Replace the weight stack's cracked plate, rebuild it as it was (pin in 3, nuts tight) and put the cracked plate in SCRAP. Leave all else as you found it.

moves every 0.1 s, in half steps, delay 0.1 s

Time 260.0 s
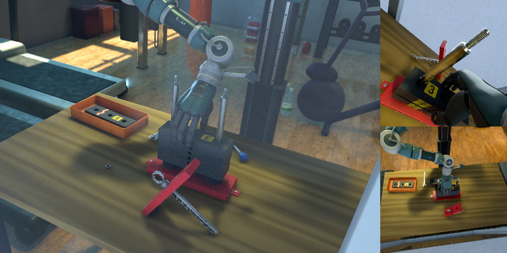C529 R511617440493600503451499413068t515506624i521587626m504590625r488591621l472597606e463534503

R501492502r500497500l500498501
R503476501l500497501
R503454501l500496501
R504432502l500497501e487466501
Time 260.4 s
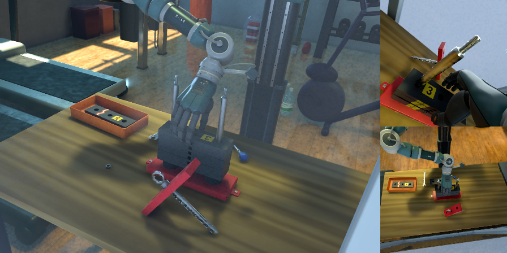C529 R511613440493600503451499413067t515506624i521587626m504588625r488588621l473594607e463533504

R503414501l500497501e484454501
R503400501l500497501e482444502
R503402501l500498501e485448502
R503416501e488456503
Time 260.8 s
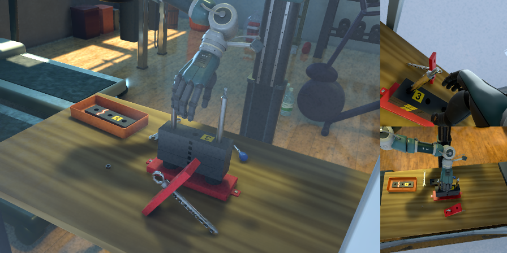C529 R511595440493600502451499413067t515506624i521587626m504588625r488588621l472590609e459524504

R507440503e493466500
R509460504e497482499
R519480512e503492493
R535498525e510504486
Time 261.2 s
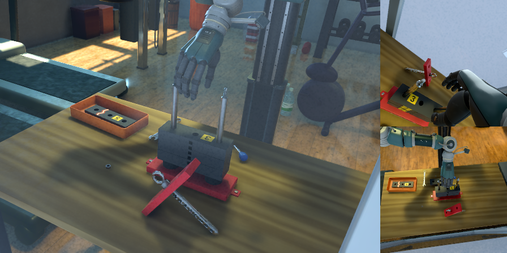C529 R512583440493600503451499413067t515506624i521587626m504588625r488588621l472590609e458517504

R545518542
R551536562501500502500
R541556576
R525576581501502502500e507556515
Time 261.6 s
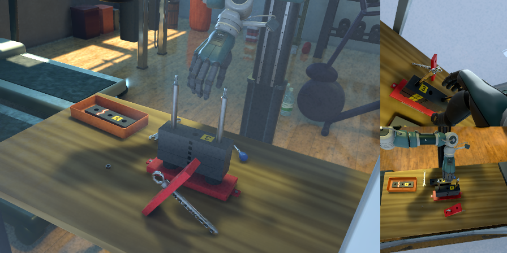C529 R522590453493600503451499413067t515506624i521587626m504588625r488588621l472590609e461524501

R507592578e501554528
R491600569503500501500e496550538
R481606557e493544542
R474610542e497542540
